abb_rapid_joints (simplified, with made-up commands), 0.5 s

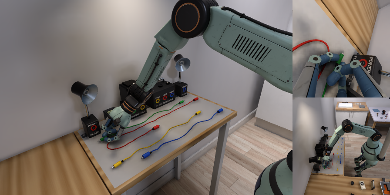R joints -13 52 89 -97 -39 106, 565 303 16, 20 70 -68, 92 10 37, 20, tips 0 -14 140, -18 -10 95, -15 13 145. Torso joints 279. Base. Camera -33 488 494, 73 -51 -46, -59 -80 -6
MoveAbsJ [-13.0,52.1,88.7,-96.9,-38.6,105.8], v10, fine, tool0;
g_MoveTo 19.8;
Set_thumb [0.0,-13.8,140.5];
Set_index [-17.7,-10.0,94.7];
Set_middle [-14.7,12.8,144.9];
Set_torso [278.9];
Set_base [0.0,0.0,0.0];

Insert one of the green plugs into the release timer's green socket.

MoveAbsJ [-13.2,52.3,88.6,-97.2,-38.3,106.3], v10, fine, tool0;
g_MoveTo 11.3;
Set_thumb [0.0,-14.8,141.5];
Set_index [-17.6,-9.9,94.7];
Set_middle [-5.6,-0.5,141.1];
Set_base [0.0,0.1,0.0];
